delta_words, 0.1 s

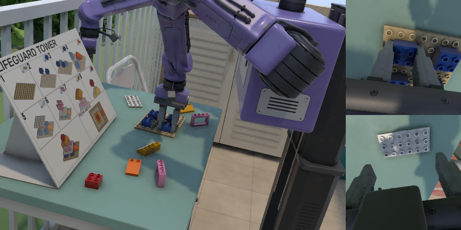R -251 436 1302, 0 100 0, -16 0 99, 94. L 54 492 1034, 0 100 0, -96 -1 27, 31. Base. Camera 515, 6 40 91, 99 -14 0

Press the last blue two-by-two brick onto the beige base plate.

R left 2 down 2 away 1 tipaway 0 L down 1 tipaway 0 close 10 B500500500
